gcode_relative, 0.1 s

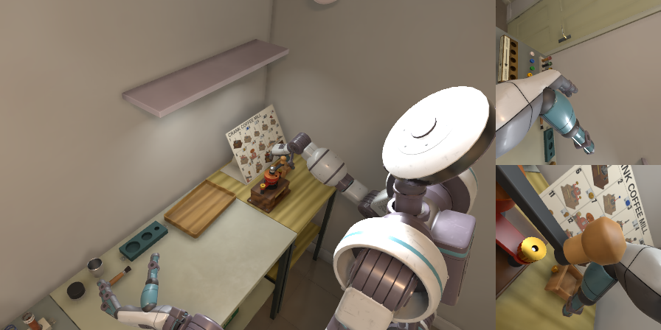R 728 -510 879, 2 -39 -92, 100 5 0, 81, tips 22 -10 152, 22 128 153, 9 55 93. L 540 543 1251, 88 -47 11, -47 -80 36, 119, tips 21 14 152, 30 -130 154, 6 -130 154. Base. Camera 38 754 2001, 46 -63 -63, -79 -62 4

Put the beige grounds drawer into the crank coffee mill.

T1 G91 G1 X0.5 Y0.0 Z-7.1 A0.0 B0.0 C0.0 S70.0
T1 M100 (index) 0.4 -2.3 -0.1
